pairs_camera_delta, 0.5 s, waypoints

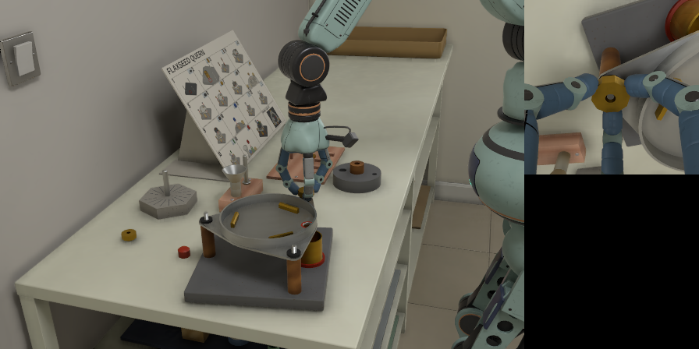R 85 29 1197, 5 91 41, -82 27 -50, 24, tips 0 -21 146, 17 11 146, -17 11 146. Base. Camera 647, -5 -91 -41

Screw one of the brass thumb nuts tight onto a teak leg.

position x=+0 y=+0 z=+2 rotation rx=+3.1 ry=+53.8 rz=+24.2 grip=-15 thumb thumb_x=+0 thumb_y=+12 thumb_z=-5 index index_x=-19 index_y=-7 index_z=-9 middle middle_x=+15 middle_y=-14 middle_z=-9 | base forward=+0 left=+0 turn_left=+0.0
